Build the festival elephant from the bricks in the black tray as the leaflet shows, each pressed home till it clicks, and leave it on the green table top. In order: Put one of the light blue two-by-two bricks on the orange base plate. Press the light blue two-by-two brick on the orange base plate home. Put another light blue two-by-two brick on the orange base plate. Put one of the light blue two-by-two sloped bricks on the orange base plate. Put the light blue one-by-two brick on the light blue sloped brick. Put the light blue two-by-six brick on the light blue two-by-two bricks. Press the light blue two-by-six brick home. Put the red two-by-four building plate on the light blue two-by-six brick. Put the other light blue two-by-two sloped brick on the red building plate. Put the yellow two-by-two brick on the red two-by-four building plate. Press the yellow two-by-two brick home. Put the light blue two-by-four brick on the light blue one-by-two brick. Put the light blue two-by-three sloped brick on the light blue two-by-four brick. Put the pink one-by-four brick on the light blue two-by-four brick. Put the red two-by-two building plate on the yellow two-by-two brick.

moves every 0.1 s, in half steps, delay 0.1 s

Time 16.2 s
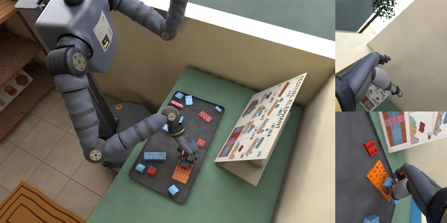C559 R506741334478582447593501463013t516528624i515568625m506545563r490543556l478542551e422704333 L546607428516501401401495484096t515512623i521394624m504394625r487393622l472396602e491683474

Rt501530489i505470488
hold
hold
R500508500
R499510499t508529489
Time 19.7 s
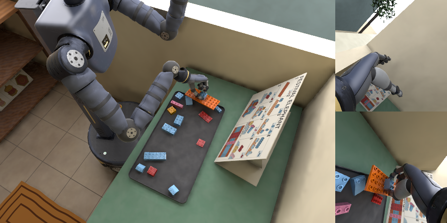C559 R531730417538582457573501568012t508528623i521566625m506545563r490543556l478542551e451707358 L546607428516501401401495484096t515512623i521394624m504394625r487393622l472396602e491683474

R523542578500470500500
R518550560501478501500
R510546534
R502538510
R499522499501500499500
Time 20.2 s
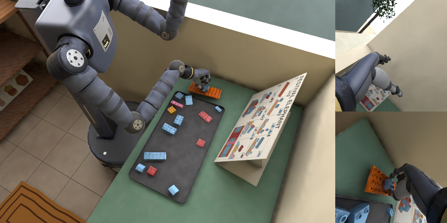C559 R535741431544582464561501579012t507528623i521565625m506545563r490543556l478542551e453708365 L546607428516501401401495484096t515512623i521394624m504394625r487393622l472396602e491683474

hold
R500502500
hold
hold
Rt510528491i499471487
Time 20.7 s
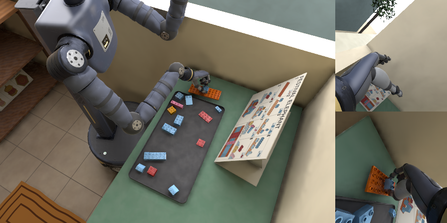C559 R535742431545582464561501579012t507528623i521565625m506545563r490543556l478542551e453709365 L546607428516501401401495484096t515512623i521394624m504394625r487393622l472396602e491683474

Rt507517496i499482494
R501496499t501503499i500497499
R501492499t500499500i501501500
R500494500t499498499i500503500
Rt500497500i501503500
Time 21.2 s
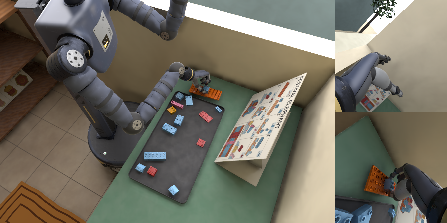C559 R535741431545582464561501579016t507525623i521568625m506545563r490543556l478542551e453709364 L546607428516501401401495484096t515512623i521394624m504394625r487393622l472396602e491683474

Rt501492500i500507500m500500502r500499501l500499501
Rt504492501i497508501m500499506r500500503
Rt506495501i496505501m500498507r500499504l501498505
Rt506498501i496501500m500499507r500497505l501499504
R500494500i497499499m500500506r500498506l501498504
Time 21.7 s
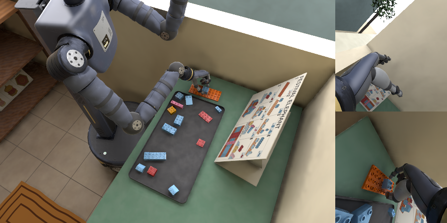C559 R535741431545582464561501579027t512518624i518576626m506543570r490542560l478539555e453709364 L546607428516501401401495484096t515512623i521394624m504394625r487393622l472396602e491683474

R500482500i497500499r500500503l500500504
R497474494r500501503l500500504
R488478486t501501500m500500501r500500502
R482488478
R479498475
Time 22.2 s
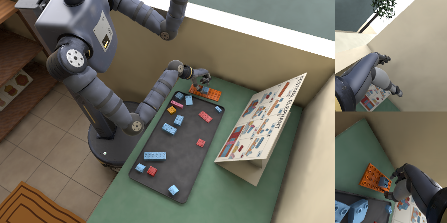C559 R533737429545582465561501579027t515518624i515575625m506543574r490541565l478539559e452708361 L546607428516501401401495484096t515512623i521394624m504394625r487393622l472396602e491683474

R482504478r500500501
R488508489
R498512496
R506522500
R507526501
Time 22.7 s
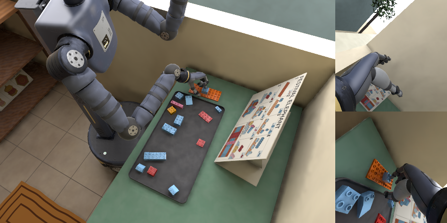C559 R531739426545582465561500579026t515518624i515575625m506543574r490541566l478539560e449709359 L546607428516501401401495484096t515512623i521394624m504394625r487393622l472396602e491683474

R504524498
R501518496
R496502496i501504502e505494494
R493482499
R496464502i501503502
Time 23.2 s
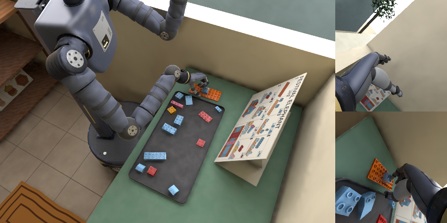C559 R530738425545582465561500579027t515518624i515576626m506543574r490541566l478539560e450708358 L546607427516501401401495484096t515512623i521394624m504394625r487393622l472396602e491683474

R499458501i501500500
R499476501i500499499
Ri500498499
hold
hold
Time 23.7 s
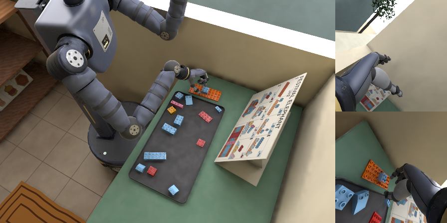C559 R530733426545582464561501579026t515518624i515576625m506543574r490541566l478539560e452707358 L546607428516501401401495484096t515512623i521394624m504394625r487393622l472396602e491683474

R477492498503500503500
R450484495506502505500
R426486492509502511500
R412494490512504514500
R410504488512504514500
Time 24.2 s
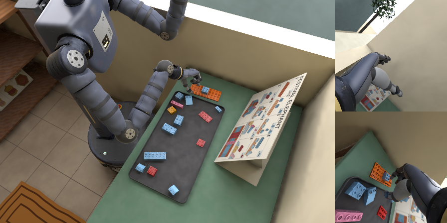C559 R516731424539587469562500578026t515518624i515575625m506543574r490541566l478539560e445708353 L546607428516501401401495484096t515512623i521394624m504394625r487393622l472396602e491683474

R420510492510504512500
R440514494507502510500
R462516497505502507500
R483512498
hold
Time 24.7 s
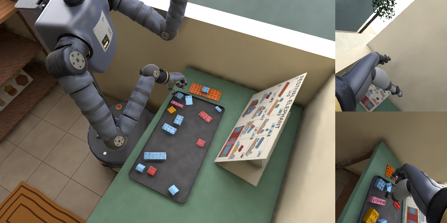C559 R502734423532591474564500577026t515518624i515575625m506543574r490541566l478539560e436711349 L546607428516501401401495484096t515512623i521394624m504394625r487393622l472396602e491683474

R500500500
hold
R499502501
R499512501
R499524501
R500530500
R500530500
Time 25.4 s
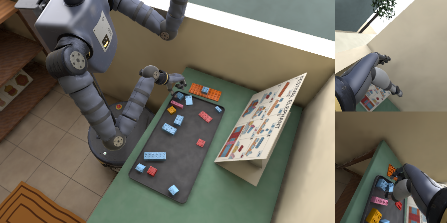C559 R502738423531591474564500577026t515518624i515575625m506543574r490541566l478539560e434712349 L546607428516501401401495484096t515512623i521394624m504394625r487393622l472396602e491683474

R500524500
R500518500
hold
R499504499499500501500
hold
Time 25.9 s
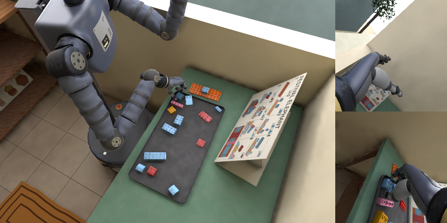C559 R502742423532591474564500577026t515518624i515575625m506543574r490541566l478539560e432712349 L546606428516501401401495484096t515512623i521394624m504394625r487393622l472396602e491683474

hold
R500492500
R500480500
R501470499
R500468500
R500474500
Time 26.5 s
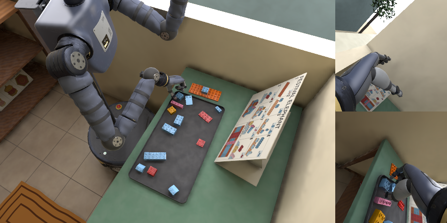C559 R501738423531591474564500577026t515518624i515575625m506543574r490541566l478539560e435711349 L546607428516501401401495484096t515512623i521394624m504394625r487393622l472396602e491683474

R500482500
hold
R500496500
hold
hold
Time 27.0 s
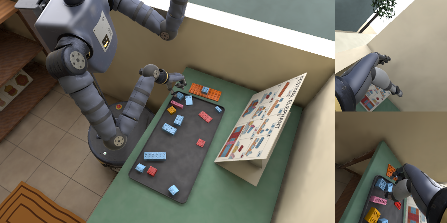C559 R501734423531591474564500577026t515518624i515575625m506543574r490541566l478539560e436711349 L546607428516501401401495484096t515512623i521394624m504394625r487393622l472396602e491683474

R500512500
R500524500501500499500
R500532500e490502493
R500530500
R503524500
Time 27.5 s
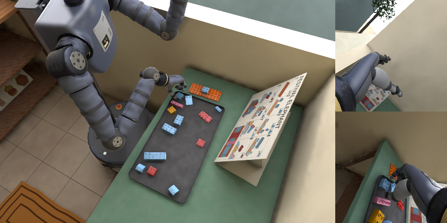C559 R502740423531591474564500577026t515518624i515575625m506543574r490541566l478539560e434712348 L546607428516501401401495484096t515512623i521394624m504394625r487393622l472396602e491683474

R500518500
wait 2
R500504500
hold
R499504499t500503500i500497500
R494502495t501505499i501495499r500500499
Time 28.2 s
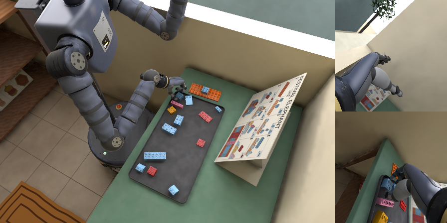C559 R502742423532591474564499577026t515518624i515575625m506543574r490541566l478539560e433712348 L546607428516501401401495484096t515512623i521394624m504394625r487393622l472396602e491683474

R493502490t501512498i502489498m500500497r500500497l501500498
R494506492t501517496i502483496
R497508497t501513498i501488498m500500497r500500497l501501497
Rt500494501i499505501m500500502r500500502l500500501
Rt500493502i499506502r500500502
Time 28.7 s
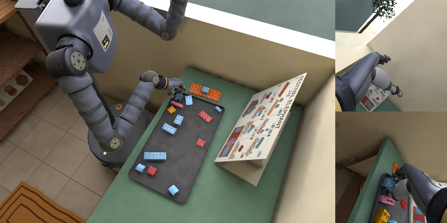C559 R501743422532591474564499577014t515526623i515568624m506543571r490541563l479540557e431712347 L546607428516501401401495484096t515512623i521394624m504394625r487393622l472396602e491683474

Rt500492501
Rt500497501m500500502r500500501l500500501
Rt500506500i500495500
R500500500t500508500i500492500
Rt500508499i500492499
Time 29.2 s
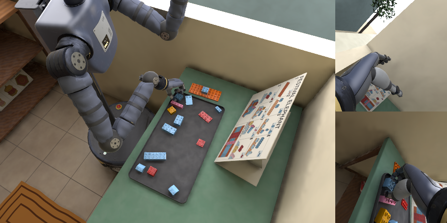C559 R500743422532591474564500577020t515522625i515572626m506543574r490541566l478539559e431712347 L546607428516501401401495484096t515512623i521394624m504394625r487393622l472396602e491683474

Rt500506499i500492499
Rt500508498i501491498m500501499
Rt501520494i503480494m500500497r500500498l501500498
Rt503531489i505469488r500500497
Rt504533487i506467486m500500497l501500497
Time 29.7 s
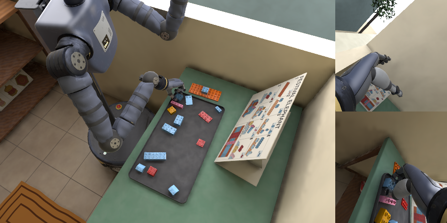C559 R501743422532591474564500577014t515527624i515568626m507543573r490541565l479539559e431712347 L546607428516501401401495484096t515512623i521394624m504394625r487393622l472396602e491683474

R500498500m500500497r500500497
R499488499t507531488m500500497r500500497l501500498
R500470500t509532487m500500497l500500498
R500460500m500500497r500500497l500500498
R504460504
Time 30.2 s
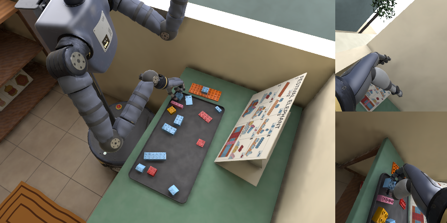C559 R501739422532591474564500577013t515527624i516567625m507543568r490540561l479539555e433711347 L546607428516501401401495484096t515512623i521394624m504394625r487393622l472396602e491683474

R522470517500492500500t505532487i505469487m500500497r500501497l500501498
R545484533500484500500
R561498545499478501500
R567508551500474500500t502532487m500501498r500501498l500501498
R563516547500476500500
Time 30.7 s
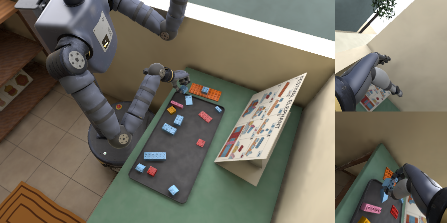C559 R511734429534591478554500584013t518527624i515567625m507543565r490541558l479540553e446708353 L546607428516501401401495484096t515512623i521394624m504394625r487393622l472396602e491683474

R551520536503480500500
R531522523503486500500t501532487m500501499r499502499l500501499
R515522511
R504516504
hold
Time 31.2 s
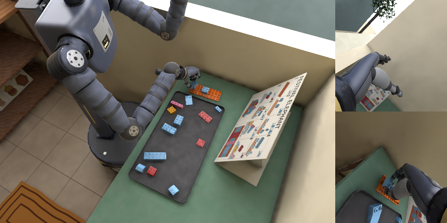C559 R520740437537592483543500590014t518527624i515567625m507545563r490543555l478542551e451707357 L546607428516501401401495484096t515512623i521394624m504394625r487393622l472396602e491683474

hold
Rt500532487
R499500499499498499500
R500502497496490499500
R501504499494484500500
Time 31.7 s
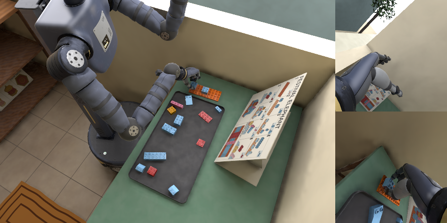C559 R520740437537591483541500591014t516527624i515567625m507545563r490543555l478542551e451707357 L546607428516501401401495484096t515512623i521394624m504394625r487393622l472396602e491683474

R501506499494488500500
R500508500497494500500
R500508500
R500508500
hold
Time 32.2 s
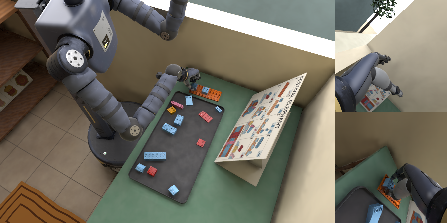C559 R521742436539591483534503594014t516527624i515567625m507545563r490543555l478542551e452706356 L546607428516501401401495484096t515512623i521394624m504394625r487393622l472396602e491683474

hold
hold
R499498501
R497496503499504499500
R497498503500506497500
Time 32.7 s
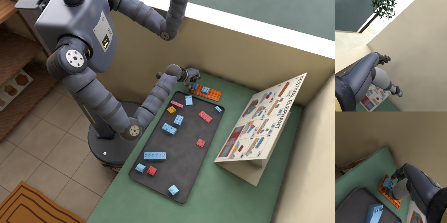C559 R520742436539591483535503594014t516527624i515567625m507545563r490543555l478542551e452706356 L546607428516501401401495484096t515512623i521394624m504394625r487393622l472396602e491683474

R497500503500506497500
R499502501
R499506501
hold
hold
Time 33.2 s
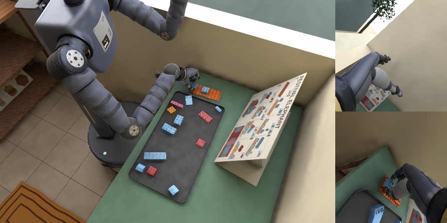C559 R520742437540590481538503592014t515527624i515567625m507545563r490543555l478542551e451707357 L546607428516501401401495484096t515512623i521394624m504394625r487393622l472396602e491683474

R500506500
R501512499
R501516499
R503520497
R503524497
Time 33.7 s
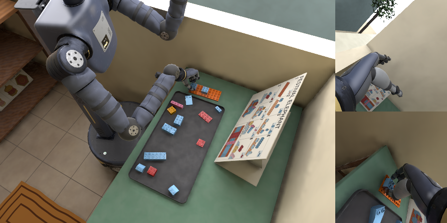C559 R520743437540590482538502592014t515527624i515567625m507545563r490543555l478542551e450707357 L546606428516501401401495484096t515512623i521394624m504394625r487393622l472396602e491683474

R503522497
R504522496
hold
R506522497500500503500
hold
R504524496
R504526496501500501500
R505530494
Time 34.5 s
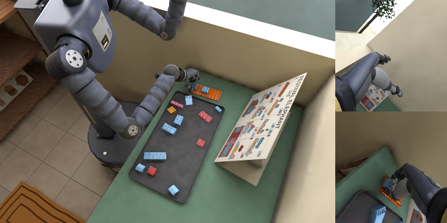C559 R520743437540590482539502592014t515526624i515566625m507545563r490543555l478542551e450708357 L545606428516501401401495484096t515512623i521394624m504394625r487393622l472396602e491683474

hold
hold
hold
R504512496t503525492i504476491
R500498497t501509498i501492498
R500496497501498501500t500499500i500501500
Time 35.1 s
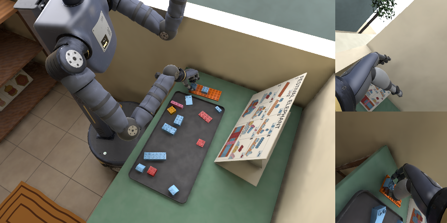C559 R520743437540590482539501592015t515526624i515567625m507545563r490543555l478542551e450708357 L546607428516501401401495484096t515512623i521394624m504394625r487393622l472396602e491683474

Rt499498500i500502500
Rt499497500i500503500
R499498501t499496500i500503500
Rt500493500i500507500m500499505r500498504l501498503
Ri501505500m500498507l500499503
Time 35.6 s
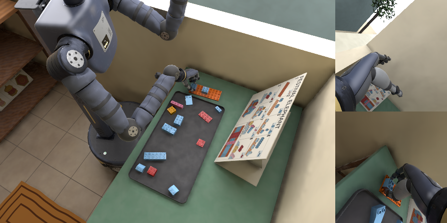C559 R520743437540590483538501592021t514522624i515571625m507545563r490543556l478542551e450707357 L546606428516501401401495484096t515512623i521394624m504394625r487393622l472396602e491683474

Rt501497500m500499508r500498507l501498506
R500498500t501501500i500499500m500500506r500500504l500499503
R500486500t501502500i500498500m500500505r500500502l501498504
R498472496r500500502l501499503
R485464475501494501500
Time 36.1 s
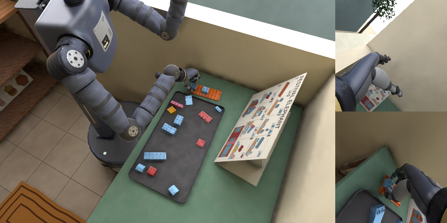C559 R520741437540590483538501592025t515519624i515574625m507544573r490541562l478539557e451707356 L546607428516501401401495484096t515512623i521394624m504394625r487393622l472396602e491683474

R471462452500488503500r500500502
R460468428500478506500r500500502l500500501
R454476417502470507500
R451484412503466508500
R451488412502464510500r500499501
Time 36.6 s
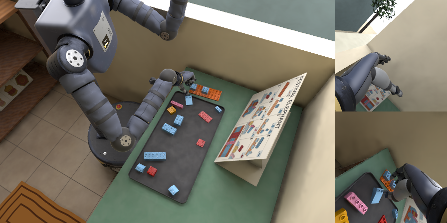C559 R511733421539592491521501598024t515520624i515574625m507543574r490541565l479539559e443696335 L546607427516501401401495484096t515512623i521394624m504394625r487393622l472396602e491683474

R452488413502464510500
R452490416502464510500
R452494413500464511500
R452494413500464511500
R452496413499464510500
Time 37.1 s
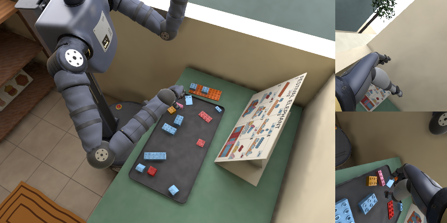C559 R498730399532595503488501599024t515520624i515574625m507543574r490540566l479539559e430680318 L546607428516501401401495484096t515512623i521394624m504394625r487393622l472396602e491683474

R454498414499464510500
R454498414496464510500
R451500414496462510500
R451500414496462510500
R451502414496464510500
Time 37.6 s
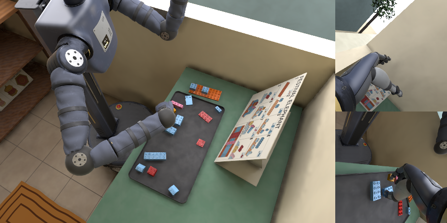C559 R485729376522597511456500590024t515520624i515574625m507543574r490540566l479539559e420671312 L546607428516501401401495484096t515512623i521394624m504394625r487393622l472396602e491683474

R451502414495464509500
R451504414495464509500
R454504414492464509500
R454506414492464509500
R451508414493462507500
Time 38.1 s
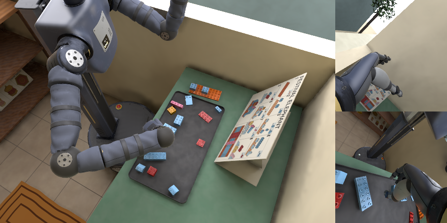C559 R472730354512599511429501571024t515520624i515574625m507543574r490540566l479539559e414664309 L546607428516501401401495484096t515512623i521394624m504394625r487393622l472396602e491683474

R450510416493464507500
R453514419492468506500
R457516428493474505500
R468518446494484503500
R479520464
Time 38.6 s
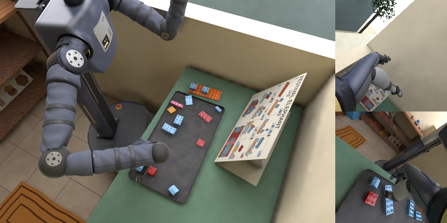C559 R459733333505600509412500548024t515520624i515574625m507543574r490540566l479539559e409659308 L546607428516501401401495484096t515512623i521394624m504394625r487393622l472396602e491683474

R489514482499498501500
hold
hold
hold
hold
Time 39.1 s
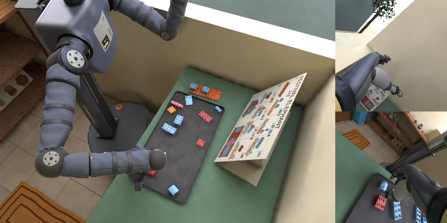C559 R457735330504600508412500547024t515520624i515574625m507543574r490540566l479539559e408659307 L546607428516501401401495484096t515512623i521394624m504394625r487393622l472396602e491683474

R500512500
R500524500
R500530500
R499530499
R499524499
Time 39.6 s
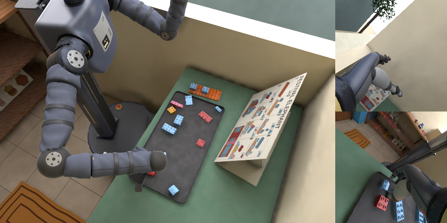C559 R457740330504600508412500547024t515520624i515574625m507543574r490540566l479539559e409662308 L546607428516501401401495484096t515512623i521394624m504394625r487393622l472396602e491683474

R500518500e507502501
hold
hold
hold
hold
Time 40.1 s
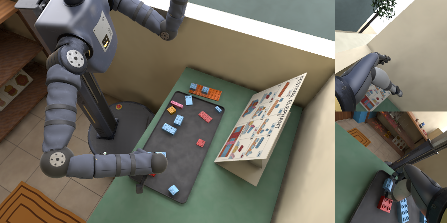C559 R457743330504600508412500547024t515520624i515573625m507543574r490540566l479539559e410662308 L546607428516501401401495484096t515512623i521394624m504394625r487393622l472396602e491683474

Rt500504500i500495500
hold
Rt500504500i500495500
Rt500504500i500495500
Ri500495500
Rt499500500i500498500
Rt501512497i502488496m500500499r500500498l500501499
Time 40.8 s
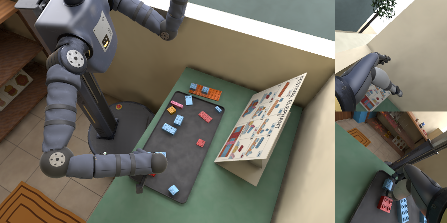C559 R457743330504600508412500547017t515524624i515568626m507543574r490540566l479539559e410662308 L546607428516501401401495484096t515512623i521394624m504394625r487393622l472396602e491683474

Rt502524493i503477491m500500497r500500497l501500497
Rt504532488i505470487l501501497
Rm500500497r500500497
R499488501t503532488m500500497r500500497l501501498
R499466501m500500497l500500498
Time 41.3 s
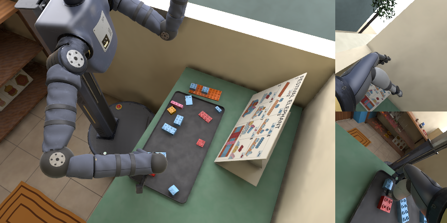C559 R457742330504600508412500547014t515526624i515566625m507544570r490540562l479540556e410662308 L546607428516501401401495484096t515512623i521394624m504394625r487393622l472396602e491683474

R513454512500504500500i506470488m500500497r500500497l500500498
R534458534500510500500
R555472556500518500500m500500497r500501497l500501498
R568482568500526500500
R574488573500532500500t503530489i506469487m500500497r500501498l500501498
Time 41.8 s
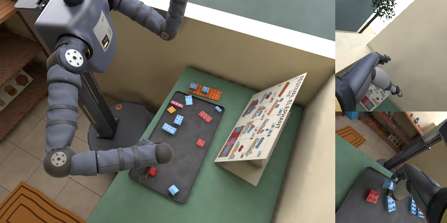C559 R468733340505600507418500557014t515526624i515566625m507544566r490541558l478541553e415665309 L546607428516501401401495484096t515512623i521394624m504394625r487393622l472396602e491683474

R574490576500536500500
R574492576500538500500
R574494576500538500500m500501498r500501499l500501499
R574496576500536500500e552526523
R574498576501536499500e551522525
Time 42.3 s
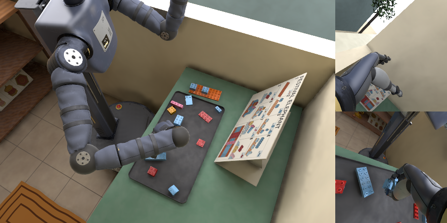C559 R487731360506600505442500581014t515526624i515566625m507544563r490542557l478542551e429674315 L546607428516501401401495484096t515512623i521394624m504394625r487393622l472396602e491683474

R574498576501538499500r500501499
R574500576500538497500
R574502576500538497500
R574502576499538499500
R573502575500538500500
